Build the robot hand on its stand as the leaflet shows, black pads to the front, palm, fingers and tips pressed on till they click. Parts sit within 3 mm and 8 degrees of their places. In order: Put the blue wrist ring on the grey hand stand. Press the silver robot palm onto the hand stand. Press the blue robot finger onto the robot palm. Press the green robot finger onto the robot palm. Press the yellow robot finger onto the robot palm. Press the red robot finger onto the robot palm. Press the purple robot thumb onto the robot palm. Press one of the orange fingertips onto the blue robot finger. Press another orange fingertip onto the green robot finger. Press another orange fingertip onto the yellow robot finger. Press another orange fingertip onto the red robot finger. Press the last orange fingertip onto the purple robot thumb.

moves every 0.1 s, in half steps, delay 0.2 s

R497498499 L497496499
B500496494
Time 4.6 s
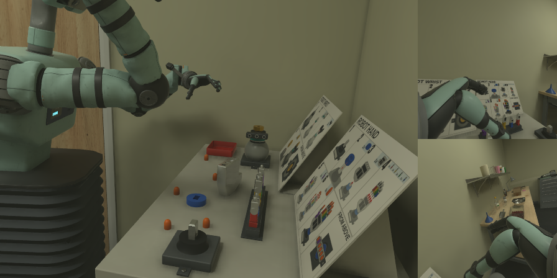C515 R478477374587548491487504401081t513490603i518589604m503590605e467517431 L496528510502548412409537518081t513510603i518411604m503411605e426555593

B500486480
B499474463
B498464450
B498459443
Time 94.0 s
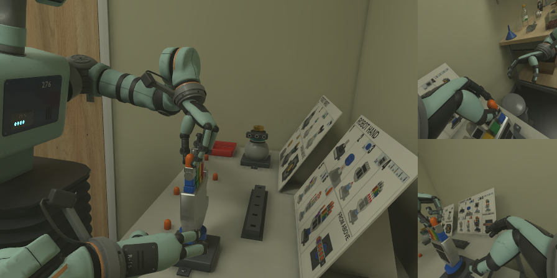C515 R489562353509538592599491493063t512501604i518577605m503577605e391560329 L495545389480594473421500561004t511473604i515451605m506462553e472531484

L500506504
L500508504
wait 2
L499500503
L499494503
L500494504
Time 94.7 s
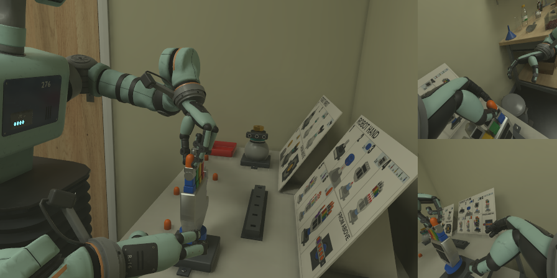C515 R489562353509538592599491493063t512501604i518577605m503577605e391560329 L494545389480594473421500561004t511473604i514451605m506462553e472531484

L500494504
Lt508473488i505526486
hold
hold
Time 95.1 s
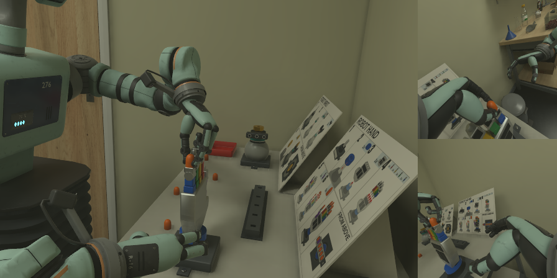C515 R489562353509538592599491493063t512501604i518577605m503577605e391560329 L495545389479594474421500561006t510475604i514450605m506462553e472531484

L500496504t504485495i502514494
Lt499500500i501500500
Lt500501500i500499500
Lt500501500i500499500
Lt501502500i500499500
Lt500502500i500498500
Lt501506500i500492500m500501503
Li499493500m500502504
Lt501503500m500501506
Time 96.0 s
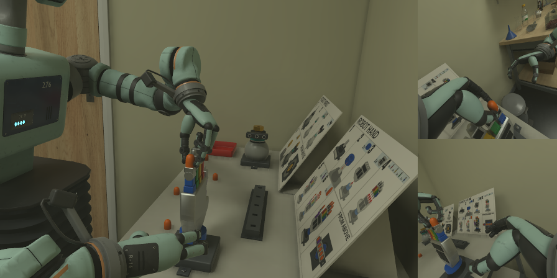C515 R489562353509538592599491493063t512501604i518577605m503577605e391560329 L495545389479594474421500561010t511477604i514448606m506462553e472531484

Lt501499500m500500505
L496494502t501501500i500497500m500499505
L496476502t501507500i500492500m500500502
L495456504t500508500i500492500m500500502
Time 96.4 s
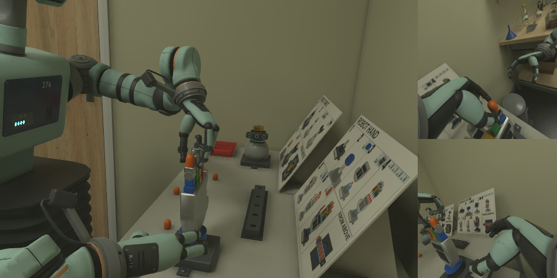C515 R489562353509538592599491493063t512501604i518577605m503577605e391560329 L495545389479594474421500561016t512481604i513441606m506464560e472531484

L485446514498496501500
L470448525495492503500
L451474546491486504500e508510540
L438504561489482505500e508532558
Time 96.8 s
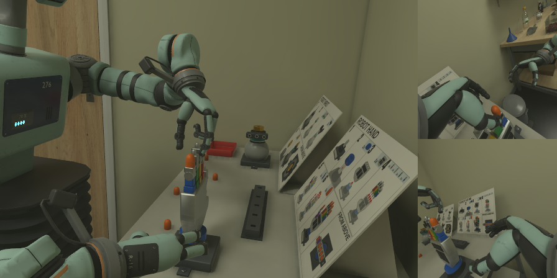C515 R489562353509537592599491493063t512501604i518577605m503577605e391560329 L492536391480594472419500559027t512488604i513433606m506464562e474526486

L441538566490480507500e504546564
L453564565495480507500e497558563
L468580558495482504500
L477588553495484504500
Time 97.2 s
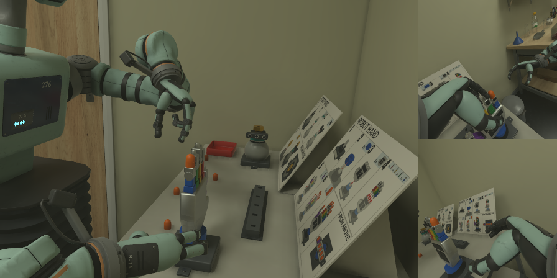C515 R489562353509538592599491493063t512501604i518577605m503577605e391560329 L481540403481591462412502547028t512488604i513433606m506464562e474535500

L484590550495486504500
L492592548495486504500
L500594547497484504500
L506594544496486502500
